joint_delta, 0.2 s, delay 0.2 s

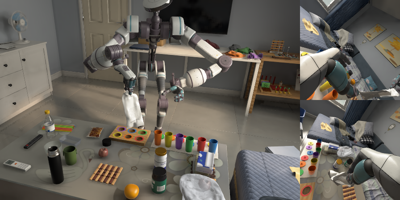R joints 87 37 -38 89 64 -78 -8, 863 -202 441, 1 0 -100, 76 65 1, 0, tips 19 46 154, 25 64 155, 9 56 78. L joints 80 51 -97 123 133 72 13, 656 81 328, 70 -71 -8, -71 -71 0, 90, tips 22 -3 153, 30 -113 155, 6 -113 154. Torso joints 347. Camera 2145 -167 967, -91 7 -41, 6 100 3

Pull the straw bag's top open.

R542481504448603451338500t507538483i506466482m500500501 L500500500500500500500501t500500500i500500500m500501500
